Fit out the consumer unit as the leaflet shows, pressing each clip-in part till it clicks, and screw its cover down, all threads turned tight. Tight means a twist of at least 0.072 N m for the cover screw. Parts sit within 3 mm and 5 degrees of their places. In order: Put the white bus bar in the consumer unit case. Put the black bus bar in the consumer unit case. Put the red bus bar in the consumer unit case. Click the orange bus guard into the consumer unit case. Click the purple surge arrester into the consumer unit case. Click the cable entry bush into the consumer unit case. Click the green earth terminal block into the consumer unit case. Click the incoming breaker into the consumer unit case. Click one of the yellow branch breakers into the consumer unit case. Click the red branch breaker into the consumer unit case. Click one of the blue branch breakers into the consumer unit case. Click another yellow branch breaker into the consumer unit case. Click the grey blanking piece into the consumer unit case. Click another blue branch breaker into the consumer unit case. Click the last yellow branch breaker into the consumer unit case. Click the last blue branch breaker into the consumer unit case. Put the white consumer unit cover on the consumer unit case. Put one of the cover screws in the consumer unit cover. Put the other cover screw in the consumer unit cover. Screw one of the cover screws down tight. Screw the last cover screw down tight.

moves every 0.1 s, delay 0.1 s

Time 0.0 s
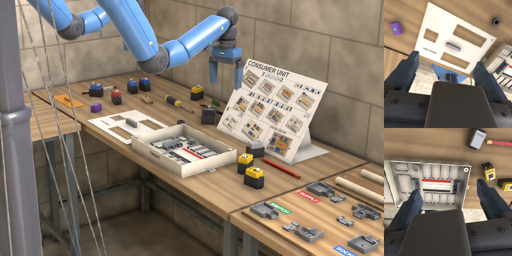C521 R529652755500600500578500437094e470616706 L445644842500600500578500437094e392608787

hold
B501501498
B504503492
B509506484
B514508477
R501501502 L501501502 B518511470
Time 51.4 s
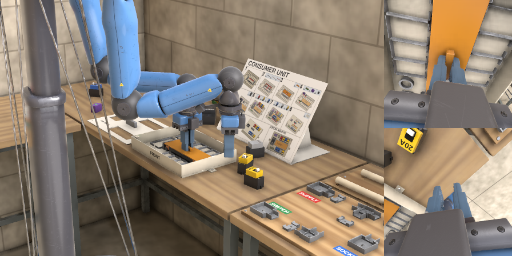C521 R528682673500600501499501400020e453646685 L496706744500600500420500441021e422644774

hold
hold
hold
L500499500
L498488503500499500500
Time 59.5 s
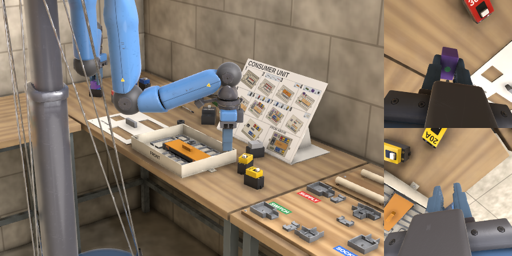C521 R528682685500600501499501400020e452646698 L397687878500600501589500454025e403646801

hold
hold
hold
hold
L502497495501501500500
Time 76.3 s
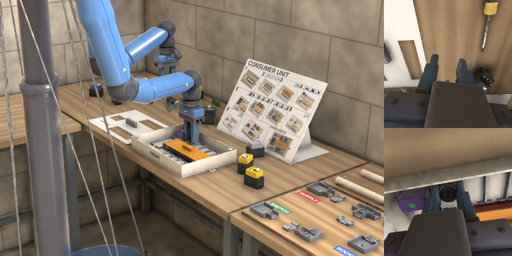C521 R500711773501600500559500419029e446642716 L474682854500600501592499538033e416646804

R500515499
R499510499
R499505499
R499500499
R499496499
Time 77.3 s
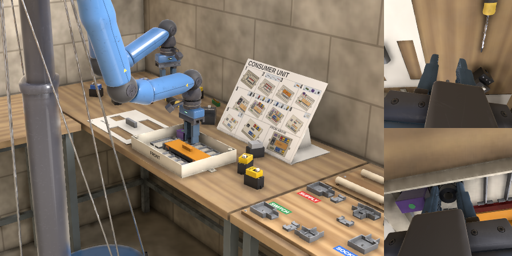C521 R500711773501600500559500420028e445642715 L475682855500600500592500539033e417646805

R500495500500500501509
hold
hold
hold
R499501499
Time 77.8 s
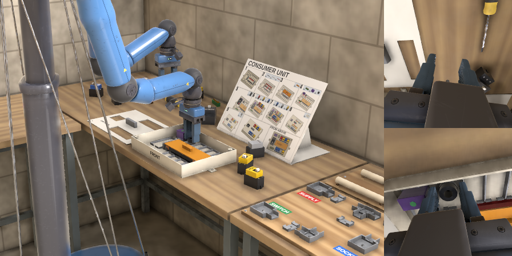C521 R500710773500600501559500419037e445642715 L475682854500600500592500538042e416646804

R500499499 L502501502
R500489498 L511503508
R501478492500503500500 L521507515
R504474475500513500500 L532511522500501500500
R507475458500522500500 L540513528
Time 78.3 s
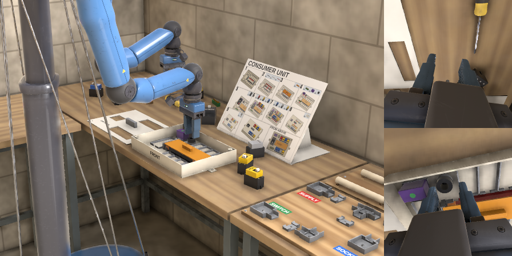C521 R501702768500600501552501415037e443643712 L483685861500600500593500538042e424645811

R508479446499526500500 L544514531500501500500
R508484442499528500500 L545514531
R508487441500528500500 L545514532501501499500
R508487440500528500500 L545515532501502499500
R508487440499529500500 L544514531
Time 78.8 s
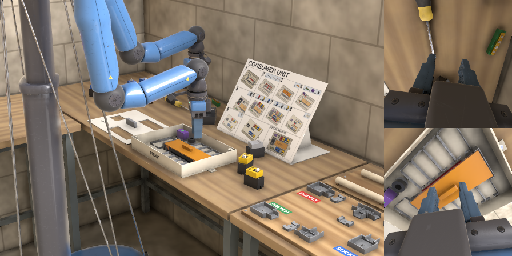C521 R506692737501600501503501400037e435646701 L508694878499600500593501536042e446637828

R508487441499529501500 L541513529
R509487441499528501500 L531510522
R509488441499528500500 L521506514501501499500
R508488442499528500500 L510502507
R507488445499526500500 L502500502
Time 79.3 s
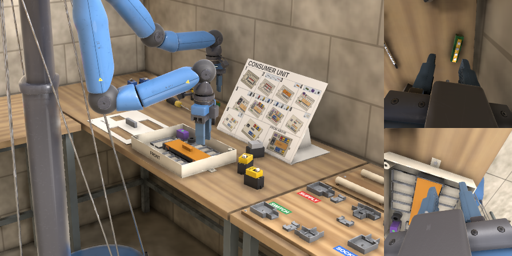C521 R511685705500600501451501413037e433646697 L523699889500600500594500535042e461625840

R505491457499520500500
R504494472499513500500
R503497486499507500500
R501499496
hold
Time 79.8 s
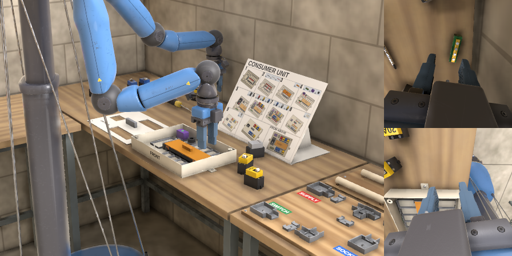C521 R512682691500600500433500426037e436646696 L523699889500600501594500535042e461625840

hold
hold
hold
R500500499
L499499500
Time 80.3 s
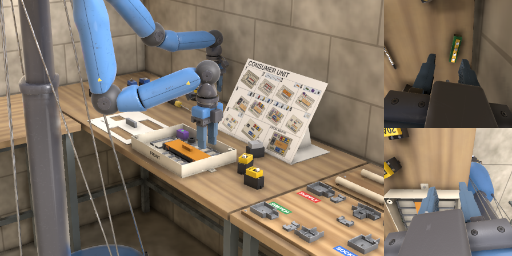C521 R512682691500600500433500426037e436646696 L523699889500600501594500535042e461626840

hold
R499500500 L499500500
hold
hold
R500501500 L500502499
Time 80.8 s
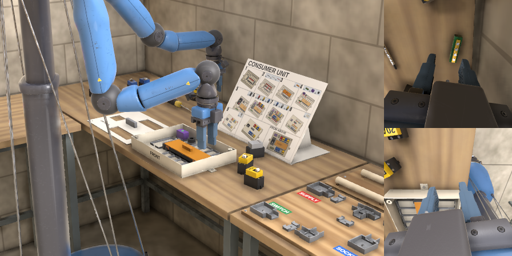C521 R512682691500600500433500426037e436646696 L522699889500600501594500535042e461626840

R500507500e500508500 L500507500e501507501
R500513500e500514500 L500512500e500513501
R500512500e500514500 L500512500e500514500
R500505500e501507500 Le500507500
L500501500
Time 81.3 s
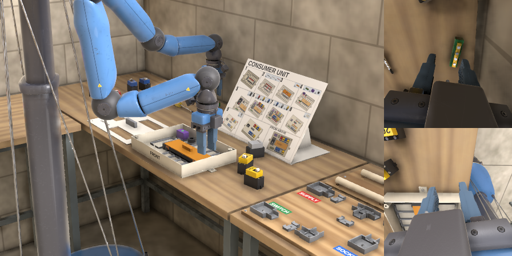C521 R512687691500600500433500426037e436651696 L523704889500600501594500535042e461631840

hold
hold
hold
L505510503
L509519505499499500500
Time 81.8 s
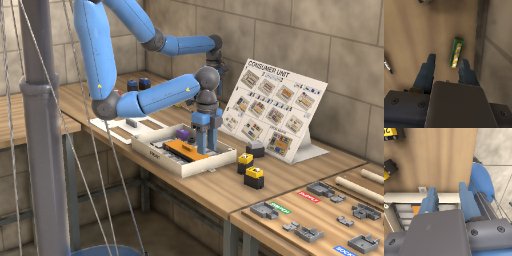C521 R512687691500600500433500426037e436650696 L523706889500600501594500535042e462629841

L506520504
L502517501
L500510500
hold
hold
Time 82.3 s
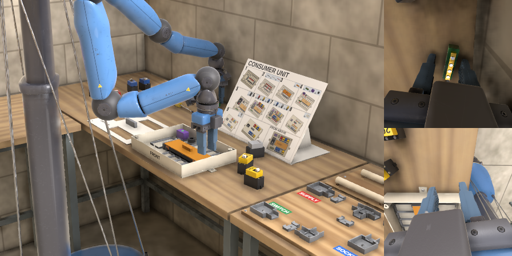C521 R512687691500600500433500426037e436650696 L525713890500600500593500536042e467623845

hold
hold
hold
L500501500
hold
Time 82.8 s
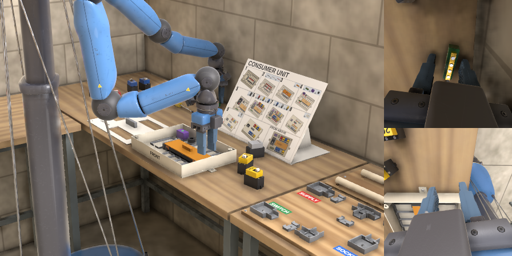C521 R512687691500600500433500426037e436650696 L525713890500600500593500536042e467623845

hold
hold
L501500500500500500460
L501500500500500500460
L500499500500500500460
hold
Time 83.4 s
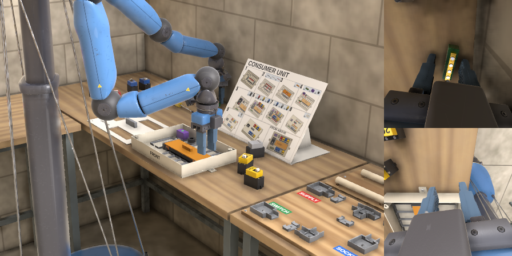C521 R512687691500600500433500426037e436650696 L525713890500600500593500536035e467623845

L500500500500500500472
L500500500
hold
hold
L500499500
L500498500
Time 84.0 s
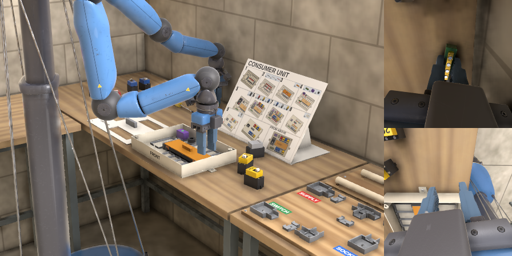C521 R512687691500600500433500426037e436650696 L525713890500600500593500536015e467623845

L500493500
L499486500
L499486500
L499492500
hold
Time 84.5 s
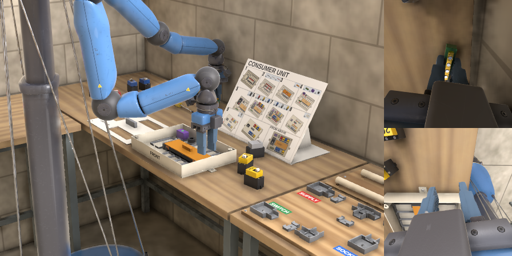C521 R512687691500600500433500426037e436650696 L525708891500600500593500536015e465626843

hold
hold
R500498500 L500498500
R500492500e500493500 L500492500e500493500
R500487500e500486500 L500487500e501486500
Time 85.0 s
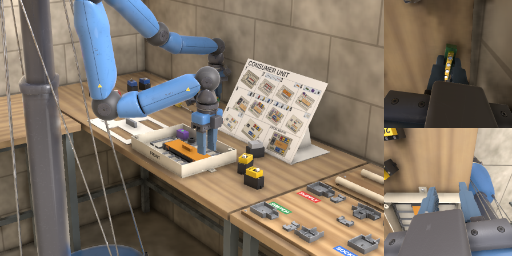C521 R512686691500600500433500426037e436649696 L525707890500600500593500536015e465625843

R500488499e499486500 L500487500e501485500
R499494499e499493500 L499494499e500493499
L500498500
hold
hold
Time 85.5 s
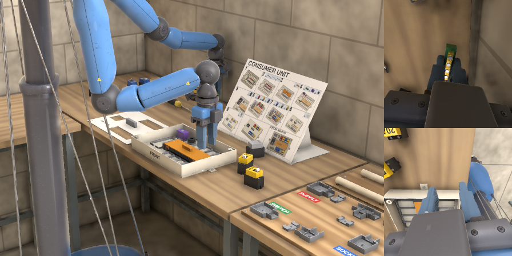C521 R512682691500600500433500426037e436646696 L525703890500600500593500536015e465621843

hold
L498489496500503500500
L495479489500507500500
L488482474500516500500
L481489460500525500500
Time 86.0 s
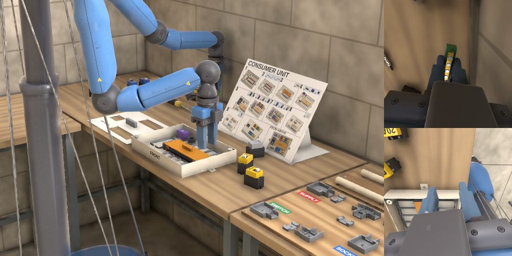C521 R512682691500600500433500426037e436646696 L524698887500600500596500528015e459628837

R500500500 L477494450500530500500
L474497445500534501500
L473500442500536501500
L473501442499537500500
L472501441499537501500
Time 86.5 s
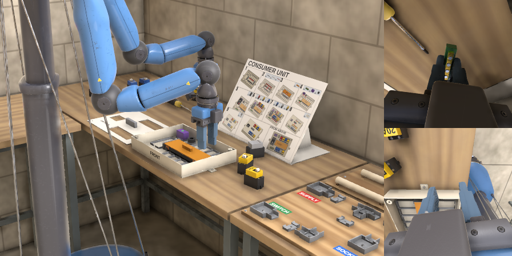C521 R512682691500600500433500426037e436646696 L511695858501600501594500467015e439642816

L472501441500536501500
L473500442500536500500
L473500442499537500500
L473501442499537501500
L473501442499537501500
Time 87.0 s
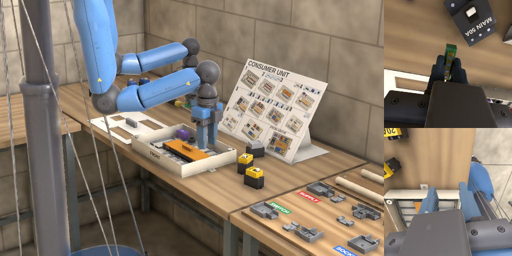C521 R512682691500600500433500426037e436646696 L496695826501600501550500414015e417646804

L473500442499537500500
L473500442499536500500
L473501442499536500500
L473501441499537501500
L473500442499537501500
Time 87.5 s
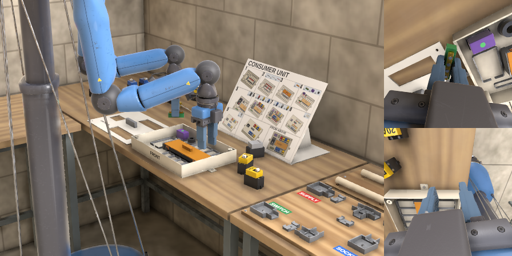C521 R512682691500600500433500426037e436646696 L481695794501600500483500401015e402645807

L473500442499537500500
L474503442499536500500
L473506443499535501500
L477513452499527501500
L483520464499515500500
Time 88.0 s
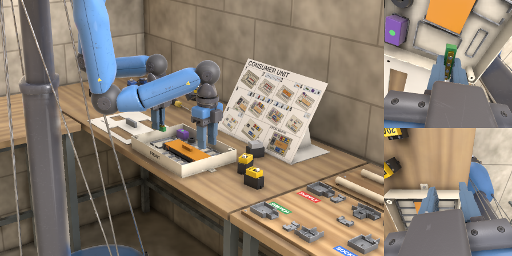C521 R512682691500600500433500426037e436646696 L467697763500600500426500433015e406645813

L490524478499507500500
L496525491
L499517497
hold
hold
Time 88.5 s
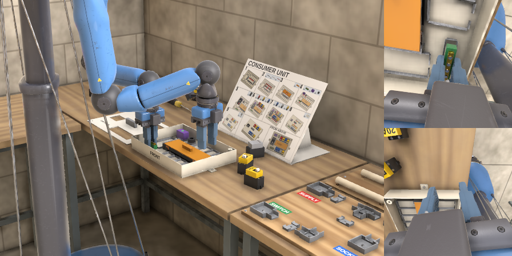C521 R512682691500600500433500426037e436646696 L463708755500600499419500441015e408645812

L500500500
hold
hold
L500501500
L500504500501500500500
L500506500
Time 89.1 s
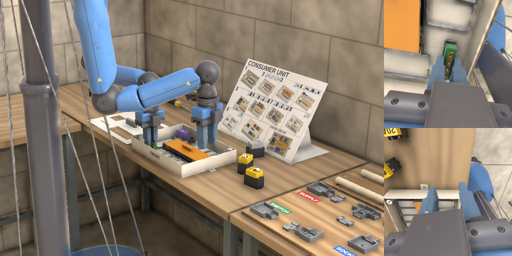C521 R512682691500600500433500426037e436646696 L463709755500600500419500441015e408645812

L500507500
L500507500
L500507500
L500509500
L500513501
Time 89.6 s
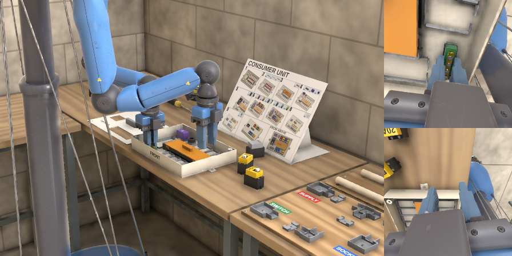C521 R512682691500600500433500426037e436645696 L464711755500600500419500441015e408645812

L500516501
L500517500
hold
L500516500
L500511500
L500506500
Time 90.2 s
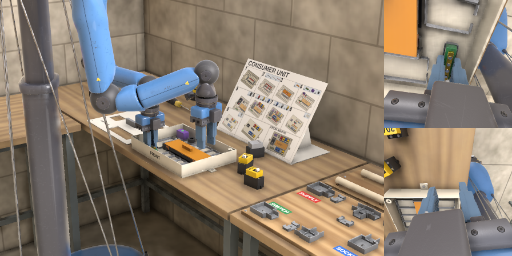C521 R512682691500600500433500426037e436646696 L463712755501600500420501441015e408645812

L500501500
L500498500
hold
hold
R499499500500500500525 L500498500500500500512
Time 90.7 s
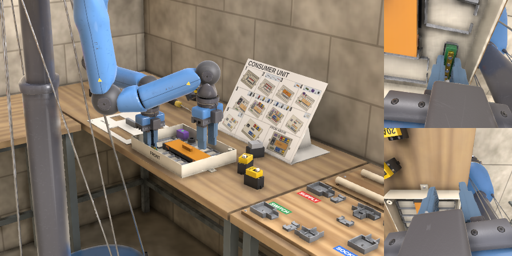C521 R512682691500600500433500426037e436646696 L463712755500600500420500441015e408645812

hold
hold
R500501500
hold
hold
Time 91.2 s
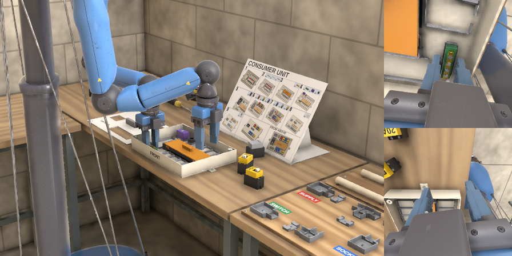C521 R512682691500600500433500426062e436646696 L464711755500600500420500441027e408645812

R503501503500499500500 L500496500
R514505511500497500500 L501486502
R527509520500495500500 L506477509500498500500
R540513529500492500500 L518476526500493500500
R548516535500491500500 L523481534500490500500
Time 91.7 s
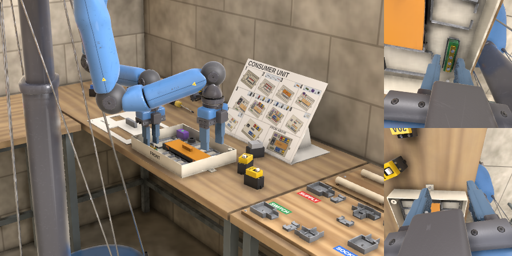C521 R521685697500600500437500422062e446644697 L466704758501600500421500438027e406645812

R550517537500491500500 L514491522
R542514532500492499500 L504498507500498500500
R522507517500495499500
R506501504
hold
